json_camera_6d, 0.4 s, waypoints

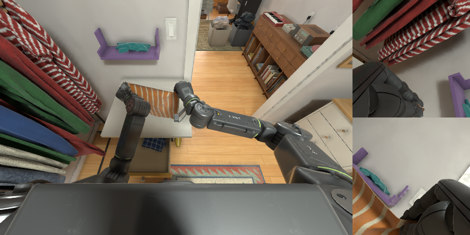R 1 -125 546, -27 -19 94, -26 -93 -26, 0, tips 12 34 105, 19 41 105, 4 40 106, -11 38 102, -23 40 92. L -247 -158 569, -7 -83 56, 89 -30 -34, 0, tips 12 -35 106, 18 -42 105, 4 -39 106, -11 -38 103, -23 -40 92. Base. Head 0 57. Camera 1529, 0 -54 -84
{"right": {"position": [0.001, -0.125, 0.546], "rotation": [-0.928, 0.316, -0.200, -0.260, -0.930, -0.262], "gripper": 0.000, "thumb": [0.012, 0.034, 0.105], "index": [0.019, 0.041, 0.105], "middle": [0.004, 0.040, 0.106], "ring": [-0.011, 0.038, 0.102], "little": [-0.023, 0.040, 0.092]}, "left": {"position": [-0.247, -0.158, 0.569], "rotation": [-0.447, -0.476, -0.758, 0.892, -0.303, -0.335], "gripper": 0.000, "thumb": [0.012, -0.035, 0.106], "index": [0.018, -0.042, 0.105], "middle": [0.004, -0.039, 0.106], "ring": [-0.011, -0.038, 0.103], "little": [-0.023, -0.040, 0.092]}, "base": [0.000, 0.000, 0.000], "head": [0.001, 1.000]}

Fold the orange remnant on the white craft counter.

{"right": {"position": [0.017, -0.094, 0.532], "rotation": [-0.897, 0.375, -0.236, -0.299, -0.906, -0.300], "gripper": 0.000, "thumb": [0.014, 0.048, 0.100], "index": [0.017, 0.033, 0.102], "middle": [0.004, 0.035, 0.103], "ring": [-0.011, 0.038, 0.102], "little": [-0.024, 0.039, 0.092]}, "left": {"position": [-0.233, -0.119, 0.549], "rotation": [-0.456, -0.470, -0.756, 0.890, -0.239, -0.389], "gripper": 0.000, "thumb": [0.014, -0.052, 0.100], "index": [0.017, -0.032, 0.102], "middle": [0.004, -0.034, 0.104], "ring": [-0.011, -0.039, 0.103], "little": [-0.024, -0.040, 0.092]}, "base": [0.000, 0.000, 0.000], "head": [0.001, 0.999]}
